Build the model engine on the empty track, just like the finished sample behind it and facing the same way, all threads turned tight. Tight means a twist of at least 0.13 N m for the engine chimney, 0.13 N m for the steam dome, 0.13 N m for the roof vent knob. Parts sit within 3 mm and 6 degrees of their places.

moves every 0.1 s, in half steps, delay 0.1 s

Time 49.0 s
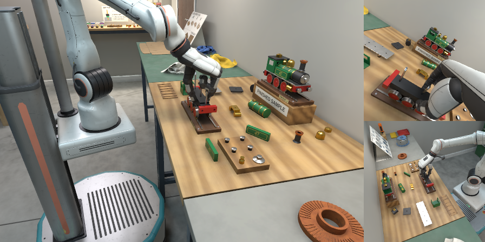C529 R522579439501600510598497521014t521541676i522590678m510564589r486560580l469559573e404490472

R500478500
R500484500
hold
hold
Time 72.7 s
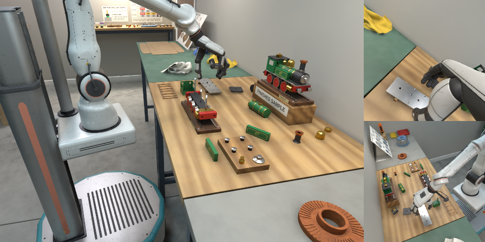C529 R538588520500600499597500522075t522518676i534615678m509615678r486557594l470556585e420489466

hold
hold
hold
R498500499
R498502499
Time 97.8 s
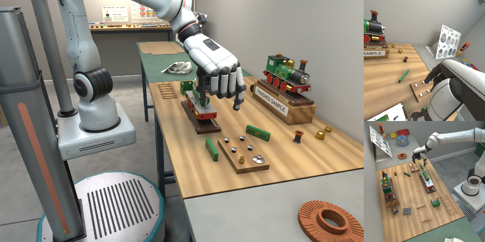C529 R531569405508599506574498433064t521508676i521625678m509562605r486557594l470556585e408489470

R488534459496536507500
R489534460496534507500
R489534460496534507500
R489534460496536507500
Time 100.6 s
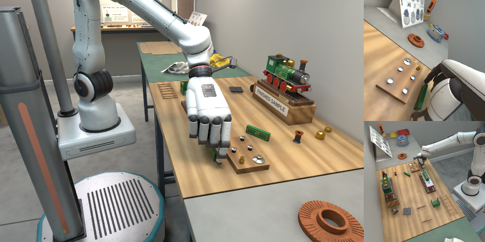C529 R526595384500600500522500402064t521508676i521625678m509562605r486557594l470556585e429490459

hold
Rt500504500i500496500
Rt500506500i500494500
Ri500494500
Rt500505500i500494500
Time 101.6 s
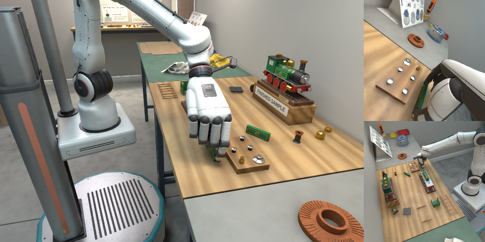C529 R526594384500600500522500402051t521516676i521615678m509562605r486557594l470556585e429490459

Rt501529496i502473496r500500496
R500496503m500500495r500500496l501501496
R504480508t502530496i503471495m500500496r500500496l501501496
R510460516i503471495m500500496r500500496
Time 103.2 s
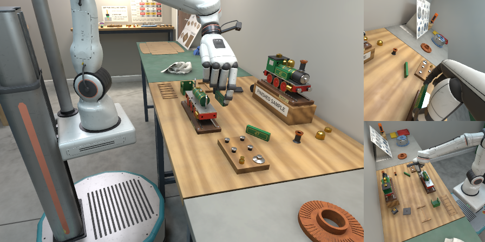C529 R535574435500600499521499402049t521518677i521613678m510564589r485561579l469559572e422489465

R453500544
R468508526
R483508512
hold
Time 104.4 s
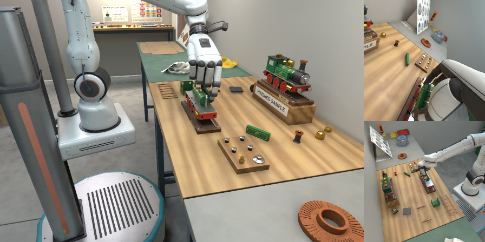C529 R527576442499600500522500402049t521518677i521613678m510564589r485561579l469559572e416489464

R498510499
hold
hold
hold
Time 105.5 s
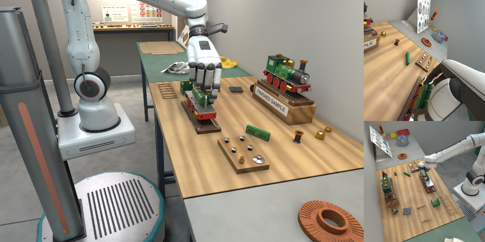C529 R527578442499600500522500402052t522516677i521615678m510564589r485561579l469559572e416489464

Rt500495500i500505500m500499503r500499502l500499502
Rt500493500i500507500m500499508
Rt500496500m500497510r500497508l501497507
Rm499499510r500498505l501499504
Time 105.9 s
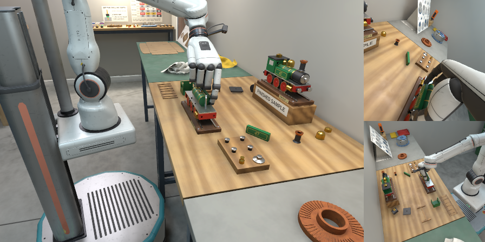C529 R527578442499600500522500402059t521511677i521620678m510563592r485560581l468559574e416489465

R500496500m499500508r501496506l501498507
R500480500r501498505l501499506
R498464499m500500503
R501454496500498500500r500500503
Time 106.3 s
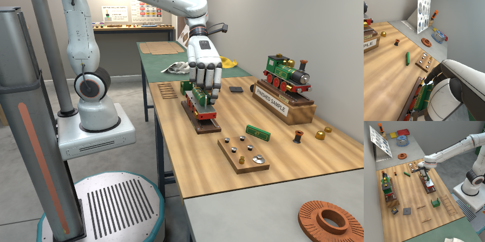C529 R527576442499600500522500402061t521510677i521623678m509562604r486556589l469556582e416489464

R509458489500496500500m500500501r499501502l501500501
R533478470500486500500r499501502
R554500451500476500500l500500501
R564520439500472500500
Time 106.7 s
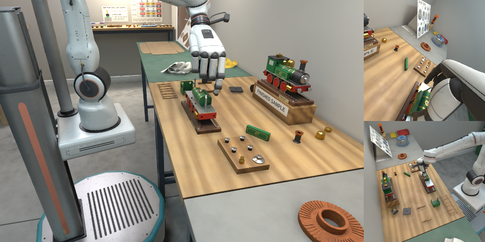C529 R532568438499600500529500404061t521510677i521623678m509562605r486557593l470556584e417489465

R568528434501470498500
R568536434500470497500r500500501
R567536436498470496500
R565536437498472496500
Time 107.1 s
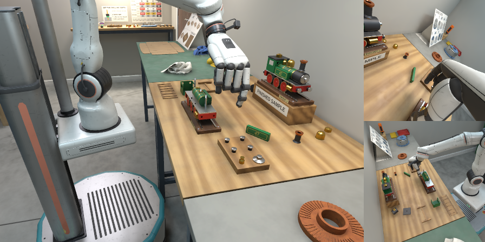C529 R545574426498600500547502412061t521510677i521623678m509562605r486557593l469556585e426489464

R567536436499472494500
R563534440499472494500
R554530448499476494500
R538532464498484496500
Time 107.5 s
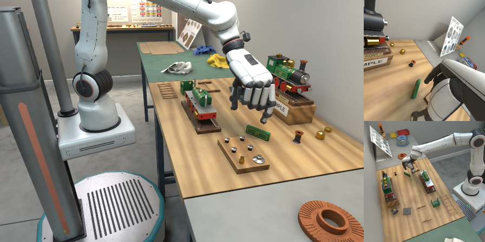C529 R559582412498600500565502424061t521510677i521623678m509562605r486557594l469556585e438491459

R519532480498492496500
R506518492
hold
hold
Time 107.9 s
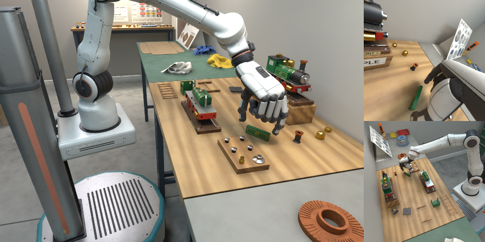C529 R565588407499600500571501430061t521510677i521623678m509562605r486557594l469556585e445493456

hold
R499512502498498499500t500498500i500502500
R499526502
R499530502
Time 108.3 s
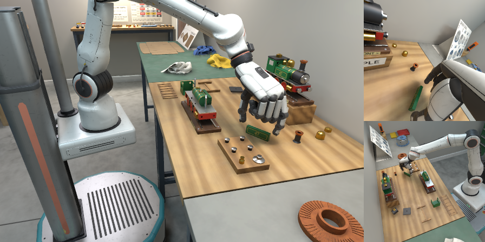C529 R565590407500600499572499431063t521509677i521624678m509562605r486557594l469556585e445493456

R499522502
R499512502501500498500
hold
hold
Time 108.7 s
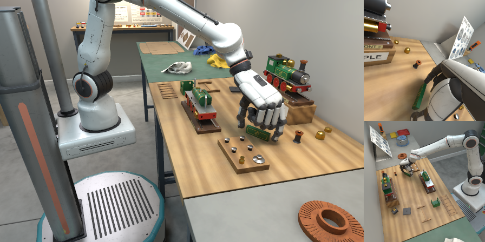C529 R565594407500600500572499431064t521508677i521625678m509562605r486557594l469556585e446494456

hold
Rt500505500i500495500
hold
Rt500505500i500495500
Rt500504500i500495500
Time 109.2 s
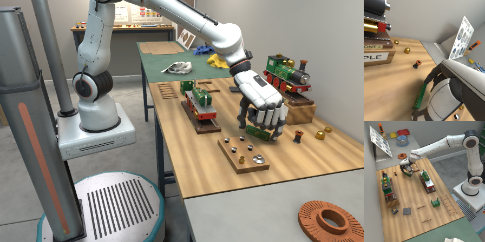C529 R565594407500600500572499431057t522513677i521620678m509562605r486557594l469556585e446494456

Rt500504500i500495500
Rt500504500i500495500
Rt500504500i500495500
Rt499500500i500499500
Rt500510499i501490499m500500498r500501498l501500498
Rt501521498i502480498m500499495r500500496l501500496
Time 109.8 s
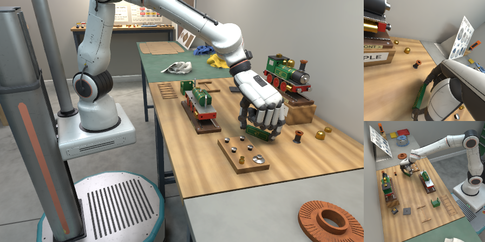C529 R565594407500600500572499431051t521516677i521615678m509562605r486557594l469556585e446494456

Rt502528496i503473496r500500496
Rm500500495r500500496l501501496
R495488503t502530496i502471495m500500495r500500496l501501496
R489468507500502500500t502529496m500500496r500501496
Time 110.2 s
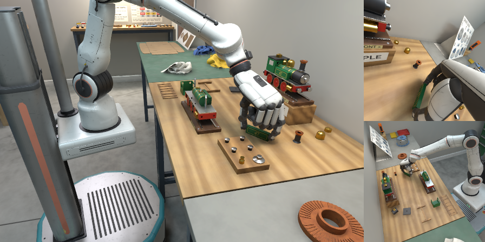C529 R565594407500600500572499431047t522518676i522613678m509561600r486557589l470556581e446494456

R474450515500508500500m501500496r500501496l500501497
R456440528500514500500m501500496r500501496l500501497
R441436537500518500500m500500496r500501496l500501497
R435434540500520500500m500501496r500501497l500501497
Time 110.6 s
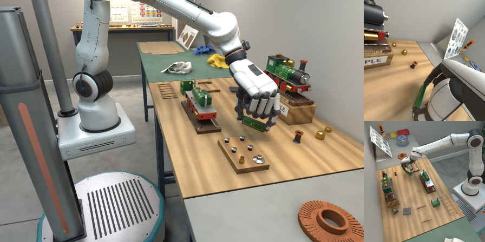C529 R560585410501600500568499427047t522518677i521613678m509561594r486557584l470558576e438491459

R433432540500522503500
R433430540500522503500m500502498r499502498l500501498
R433432540500520503500
R431434542502520504500
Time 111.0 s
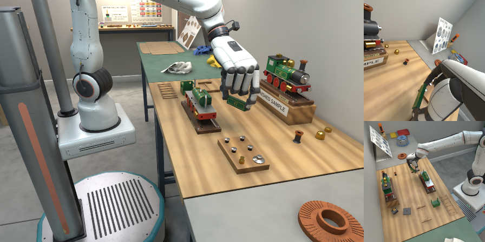C529 R544569420502600499554498416048t522518677i521613678m509563590r486559580l469559573e419489464

R426442545502524504500r500502499
R421456548502526504500
R419484550502526504500
R419512550502526504500
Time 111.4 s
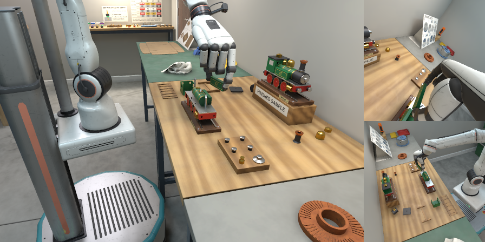C529 R530559428502600499540498408049t522518677i521613678m509563589r486561579l469559572e408489465

R429540545502522504500
R446560533502516504500
R464566522502512504500
R484556510502506504500
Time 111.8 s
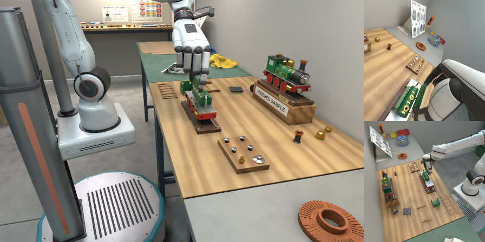C529 R515566438502600499524499403048t522518677i521613678m509563589r486561579l469559572e399491464

R496534502
R497516500
Rt501529495i504471495
R500498500
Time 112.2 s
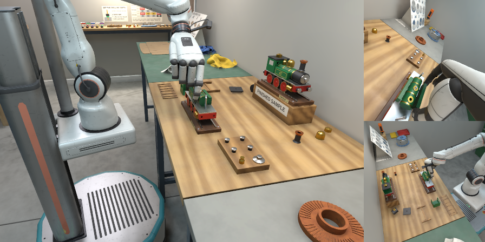C529 R513574439501600500522499402048t522518677i521613678m509563589r486561579l469559572e399490463

hold
hold
R500500500
R501500498
hold
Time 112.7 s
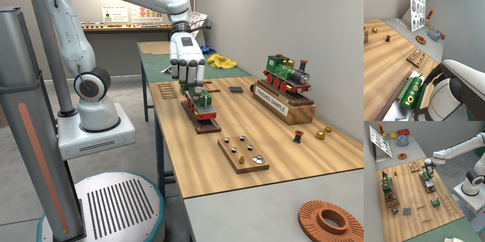C529 R513574439500600500522500402048t521518676i522613678m509563589r486561579l469559572e400490463

hold
hold
R500500503
R500500503500502497500
R502504501
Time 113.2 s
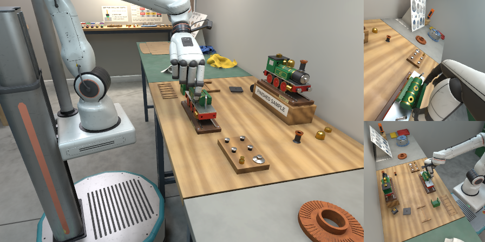C529 R513574439501600500522500402048t521518676i522613678m509563589r486561579l469559572e400490463

R502506501
R502508501
R500510500
R500510500
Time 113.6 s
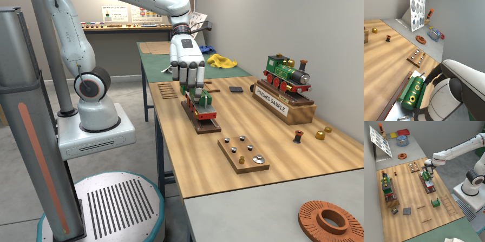C529 R514576440502600500521499402048t521518676i522613678m509563589r486561579l469559572e400490463

R500510500
hold
hold
hold
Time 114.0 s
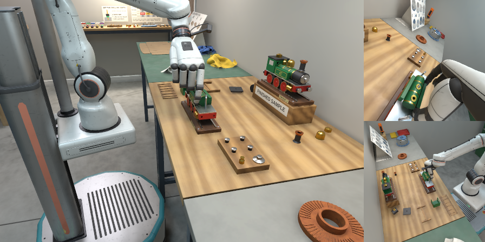C529 R514578440502600500521499402048t521518676i522613678m509563589r486561579l469559572e401490463

Rt502522497i501478497
Rt500507500i500492500
Rt500499500i500501500
Rt500499500i501501500
Rt500499500i501502500
Rt500498500i500502500
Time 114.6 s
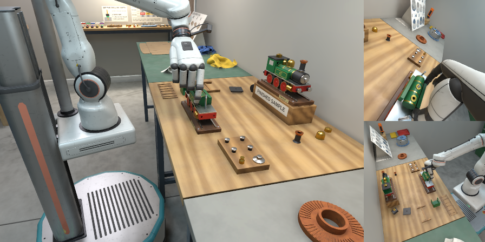C529 R514578440502600500521499402052t521516676i522615678m509563589r486561579l469559572e401490463

Rt500495500i500505500m500499502r500499502l500499502
Rt500493500i499508500m500499508
Rt500495500i500505500m500499508r500497508l501497507
Rt500498500i500502500m500500509r500498505l501499504
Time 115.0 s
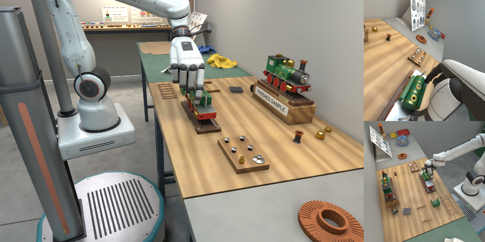C529 R514578440502600500521499402061t521510677i521623678m509562596r486559583l469558575e401490463

R500496500m500500508r500496506l501498507
R500480500r500498505l501499506
R500462500m500500504
R502450501500498500500r500500503
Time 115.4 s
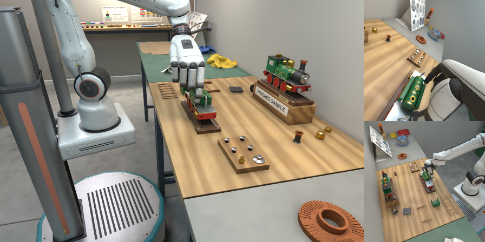C529 R514575440502600500521499402062t521509677i522623678m509562604r486556590l470556583e400490463

R505448504499494502500r500501502l500500501
R514448512499482502500r500501502
R521454518500472503500
R526462522499466504500
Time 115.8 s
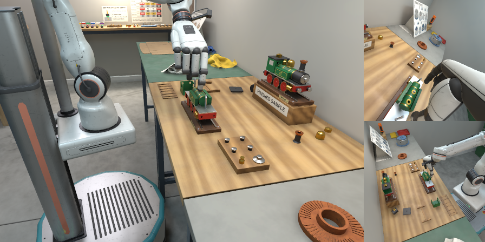C529 R515564441501600499530499405062t521509677i522623678m509562606r486557593l469556584e398491463

R528470523500466503500
R528480523500466503500
R528486523500464503500
R528494523500464503500
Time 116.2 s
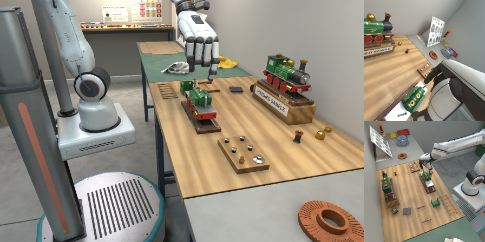C529 R521558446497600498554500416062t521509677i522623678m509562606r486557593l469556584e398491463

R528498523502464501500
R528502523502464501500
R526500522502466501500
R526502522502466501500
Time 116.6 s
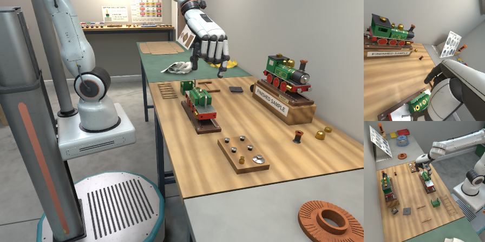C529 R528558452495600497577502436062t521509677i522623678m509562606r486557593l469556584e400490463

R528504523502464501500
R526510525502464501500
R526516525502466501500
R526524522502466501500
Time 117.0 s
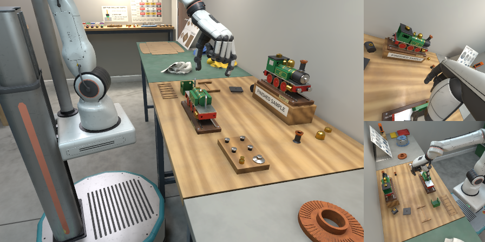C529 R534560457493600495591504459062t521509677i522623678m509562606r486557593l469556584e403490464

R526528522502466501500
R523530522502468501500
R520528519500472500500
R515522513500478500500
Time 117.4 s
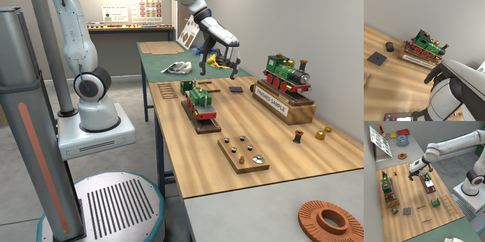C529 R539565461492599493598506480062t521509677i522623678m509562606r486557593l469556584e407489464

R511514509503486500500
R506508505503494500500
R500502500501498498500
hold
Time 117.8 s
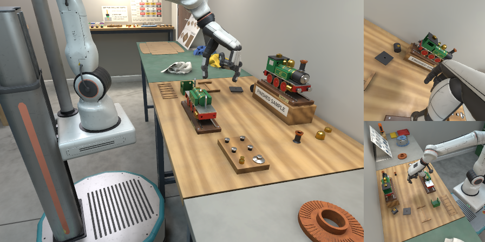C529 R541568463492599492599507490062t521509677i522623678m509562606r486557593l469556584e410489464

hold
hold
Rt500498501i501504501m499500506
Rt500490501i505509501m498504529
Rt500483500i508518500m498534559
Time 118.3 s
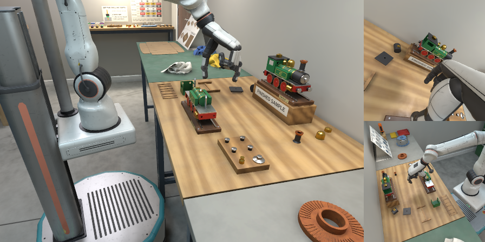C529 R541568463493599492599506490063t521509677i522624678m509562607r486557593l469556584e410489465

Rt501482499i508517499m500567560
Rt500486498i507510499m502577536
Ri504507498m502550510
Rt500497499i502504499m501523500
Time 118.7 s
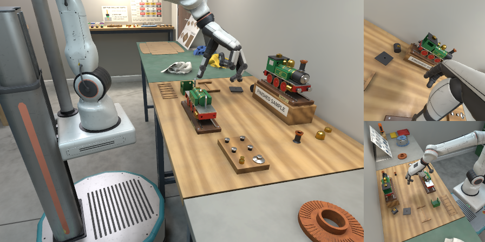C529 R541568463493599492599506490127t521487676i532645678m508626678r486557593l469556584e410489465

hold
R502500501t500502501i500494501m500497500
R505498507500494500500t500508501i500488501m500489500
R509498511499486502500t500513501i500487500m500488500
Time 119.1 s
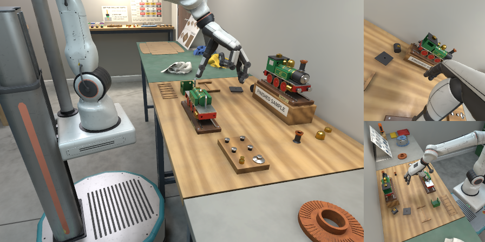C529 R541568463493599492599506490136t521486676i534644678m509645678r486557593l469556584e410489464

R516498516497478500500t500513501i500489500m500488500
R520498519497472500500i500488500m500488500
R523496522497466500500i500488500m500488500
R525496523498464499500t500502498i500489500m500488500
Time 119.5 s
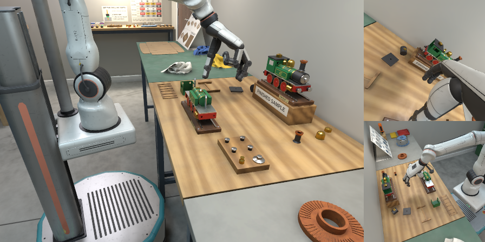C529 R545568466494599489600507505107t522501679i533629678m509631678r486557593l469556584e414489465

R526498525498464499500t500508499i500488500m500488500
R526496525498466499500t500510500i500488500m500488500
R526496525499464502500t500512500i500488500m500488500
R526496525499464502500t500512500i500489500m500488500
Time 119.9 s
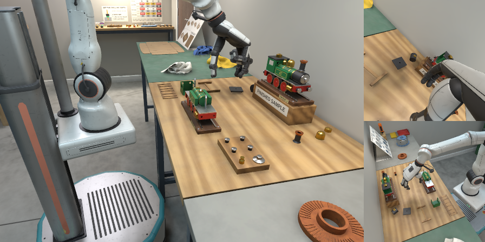C529 R551567472497599485594508532084t522508677i533613678m509615678r486557593l469556584e421489465

R526498525498464499500t500511500i500495500m500495500
R525496526498464499500t500511500i500497500m500496500
R524496525498464499500t500511500
R525496523498464499500t500502500i500497500m500497500l501500500
